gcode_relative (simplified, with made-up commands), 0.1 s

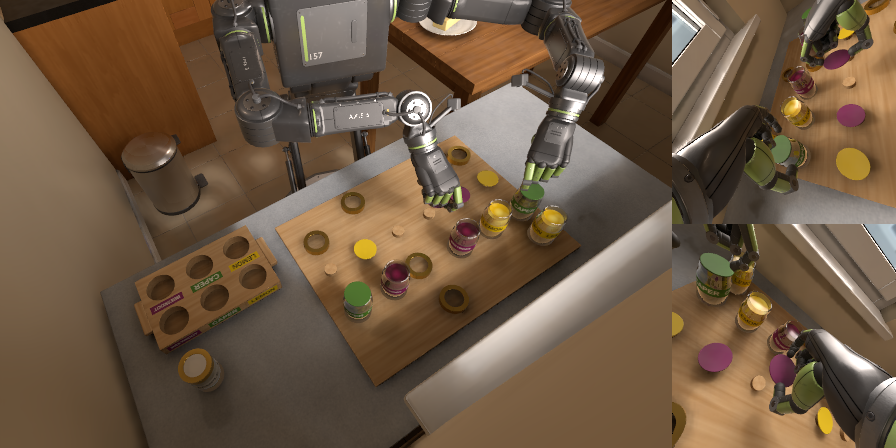R 504 140 939, 1 0 -100, 94 35 0, 28, tips 16 18 107, 16 77 107, 7 44 65, -10 41 58, -22 41 53. L 509 344 965, 0 0 -100, -80 60 -1, 38, tips 16 -11 114, 15 -83 114, 6 -44 74, -10 -40 66, -21 -39 59. Base. Camera 979 -170 1650, -55 9 -83, 22 97 -4

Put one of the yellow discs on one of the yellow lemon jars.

T1 G91 G1 X19.1 Y7.6 Z8.3 A0.1 B0.1 C3.0 S13.3
T2 G91 G1 X-19.6 Y-6.6 Z-7.5 A-0.1 B0.1 C-0.9 S38.1
